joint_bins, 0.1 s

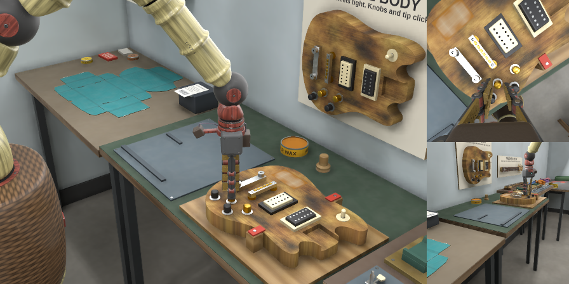R joints 18 39 9 97 0 35 7, 610 -189 922, 0 0 -100, -43 -90 0, 29. Torso joints 293. Base. Camera 60 -1233 1695, 38 79 -47, 90 -44 -2

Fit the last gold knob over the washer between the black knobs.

128 128 128 128 128 128 128 56 128 128 128 128
